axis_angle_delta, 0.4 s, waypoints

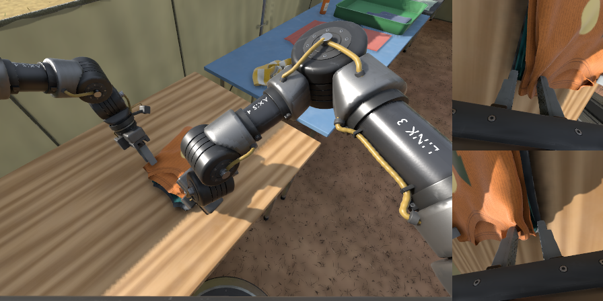R 394 94 849, 30 30 -90, -59 -69 -42, 30. L 522 245 848, -25 -34 -90, -60 -68 42, 30. Base. Head 0 52. Camera 125 0 1402, 62 0 -79, 0 -100 0

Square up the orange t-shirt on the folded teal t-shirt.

right position: -0.8 -1.0 0.0
left position: 0.9 0.9 0.1; rotation: 0.68 -0.71 0.19 0.1
base: 0.0 0.0 0.0
head: 0.0 -0.2
